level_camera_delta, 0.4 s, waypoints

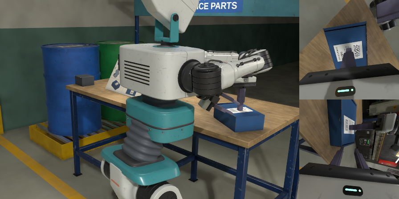R 400 412 1381, 83 47 29, 49 -87 0, 44. L 470 450 1502, 0 100 0, -97 0 -24, 0. Base. Camera 542, 0 26 96, 100 -1 0

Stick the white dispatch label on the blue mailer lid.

R507493464497511513506 L471490494500500500500
